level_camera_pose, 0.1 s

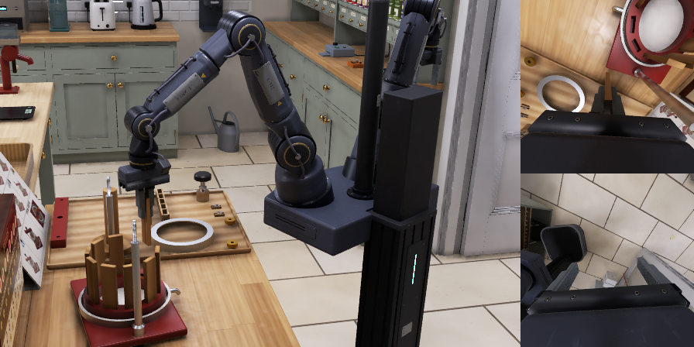R 578 538 2309, 0 100 0, 73 0 68, 110. L -257 680 1501, 0 100 1, -81 1 -58, 9. Base. Camera 1704, 1 36 93, 100 -3 0
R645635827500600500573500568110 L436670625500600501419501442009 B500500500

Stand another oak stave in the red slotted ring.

R644635827 L439670612500600500421500438000
